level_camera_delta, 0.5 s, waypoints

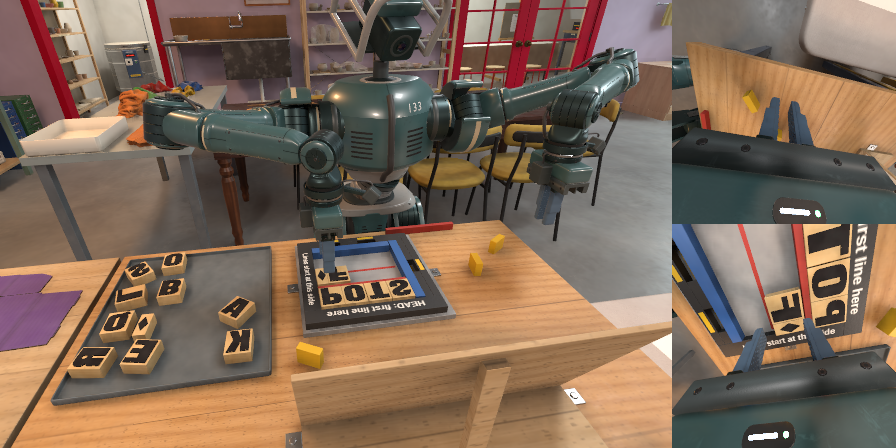R -27 410 587, 0 100 0, 15 0 -99, 52. L 409 367 654, 1 100 0, 15 0 -99, 14. Base. Camera 482, -1 50 87, 100 2 0

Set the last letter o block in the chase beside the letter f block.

R384489524500496499510 L500500500 B500500500
